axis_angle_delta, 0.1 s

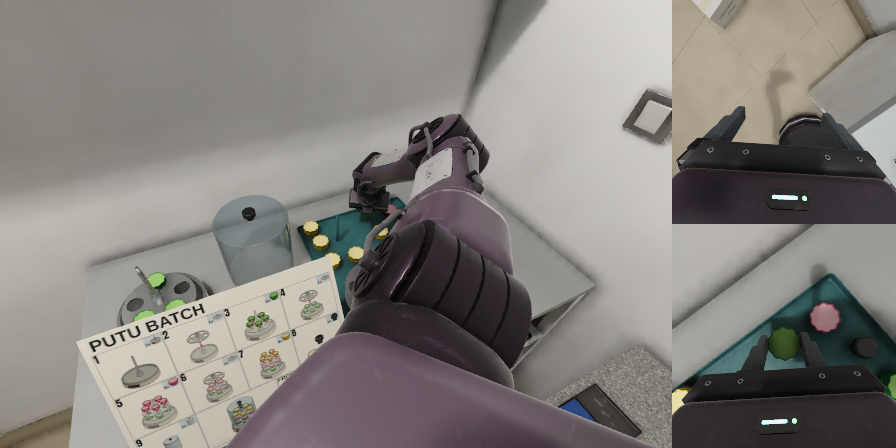R 301 -818 54, 14 -51 -85, -97 -26 0, 45. L 557 263 84, 10 0 -99, 0 -100 0, 110. Base. Head -66 45. Camera 88 -79 748, 28 -65 -71, -92 -40 0

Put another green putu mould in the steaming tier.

right position: 1.5 0.7 4.1; rotation: 0.07 0.05 1.00 1.0; gripper: 3.9
left position: 0.0 0.0 0.0
base: 0.0 0.0 0.0
